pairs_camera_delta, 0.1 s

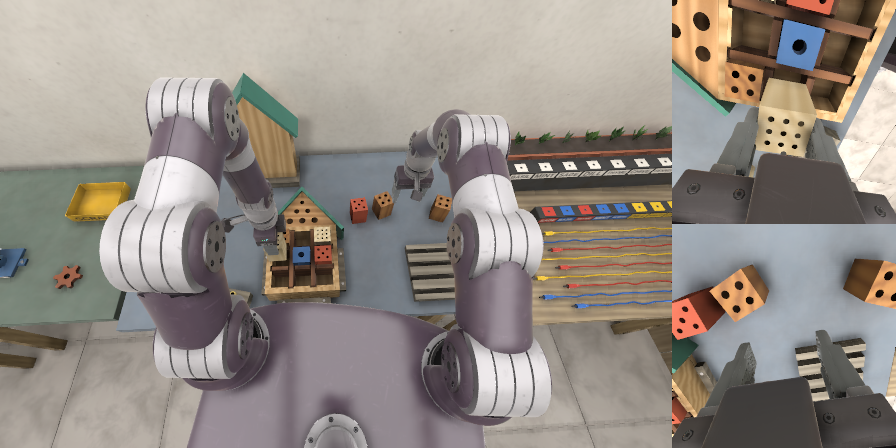R 215 -83 932, 0 49 87, 100 -5 3, 65. L -171 48 836, -1 49 87, 8 87 -49, 49. Base. Camera 1751, 0 -49 -87

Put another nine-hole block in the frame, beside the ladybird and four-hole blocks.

R: position x=+0 y=-1 z=+1 rotation rx=+0.0 ry=+0.0 rz=+0.0 | L: position x=+6 y=+14 z=+17 rotation rx=+0.1 ry=+1.0 rz=+1.0 grip=-12 | base forward=+0 left=+0 turn_left=+0.0
